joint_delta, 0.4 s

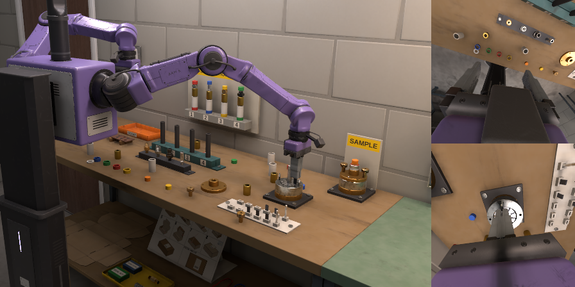R joints 127 44 -32 61 22 -64 -119, 407 -698 97, 0 0 -100, -99 15 0, 2. L joints 129 21 78 110 95 98 -127, 359 -4 307, 0 0 -100, 0 -100 0, 94. Torso joints 779. Base. Camera -957 -1215 646, 81 50 -30, 53 -85 2

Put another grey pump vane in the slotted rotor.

R494503504501498508497498 B500500500
